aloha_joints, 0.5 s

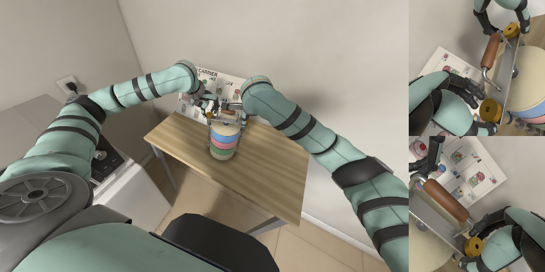R joints 70 19 -48 96 78 -129 115, 504 20 229, 1 0 -100, 100 -2 1, 31, tips 12 17 105, 20 60 105, 5 62 105. L joints 62 60 -48 107 92 -79 47, 510 164 227, 0 0 -100, -83 55 0, 33, tips 13 -14 104, 21 -62 105, 4 -57 104. Torso joints 354. Base. Head 20 47. Camera 85 29 592, 61 23 -76, 34 -94 -1
[1.082, 1.043, -0.833, 1.867, 1.604, -1.384, 0.822, 0.41, 0.013, -0.014, 0.104, 0.021, -0.062, 0.105, 0.004, -0.057, 0.104, 1.223, 0.332, -0.846, 1.671, 1.364, -2.244, 2.002, 0.39, 0.012, 0.017, 0.105, 0.020, 0.060, 0.105, 0.005, 0.062, 0.105, 0.354, 0.000, 0.000, 0.000, 0.349, 0.824]

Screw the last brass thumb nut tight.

[1.081, 1.047, -0.834, 1.875, 1.604, -1.385, 0.828, 0.47, 0.016, -0.013, 0.104, 0.021, -0.067, 0.105, 0.005, -0.065, 0.105, 1.222, 0.335, -0.844, 1.674, 1.366, -2.244, 2.000, 0.44, 0.013, 0.015, 0.105, 0.020, 0.064, 0.105, 0.005, 0.063, 0.105, 0.354, 0.000, 0.000, 0.000, 0.347, 0.823]
